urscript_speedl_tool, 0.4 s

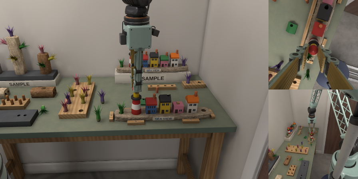R 6 384 781, -1 100 1, 21 1 -98, 28. Base. Camera 544, 0 46 89, 100 1 0

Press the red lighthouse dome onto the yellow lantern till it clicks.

speedl(in_tool([0.000, 0.000, 0.026, -0.02, 0.02, 0.00]), a=5)
rq_move(255)
set_base([0.000, 0.000, 0.000])
